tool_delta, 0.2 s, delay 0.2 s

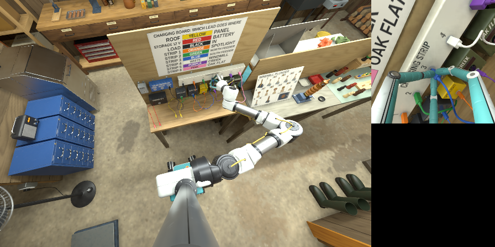R 221 802 719, -22 49 84, 13 87 -48, 5, tips 0 -2 195, 9 7 198, -10 8 198. Base. Camera 1049, -1 93 38, 100 1 0

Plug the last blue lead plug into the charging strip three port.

R501496507501500500516t500504499i466489484m533487485 B500500500
